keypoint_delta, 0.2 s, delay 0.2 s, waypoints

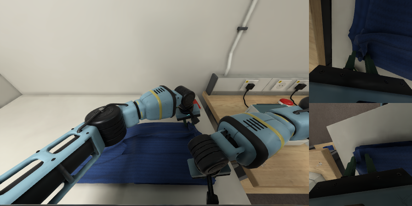R 203 461 109, 35 94 0, -94 35 -2, 27. L 193 466 348, 33 94 1, -94 33 0, 27. Base. Head 0 42. Camera 1380, 0 67 74, 100 0 0

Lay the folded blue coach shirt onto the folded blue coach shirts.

R504484499506498502497501502 L503483501500501498508497498 B500500500 E499500
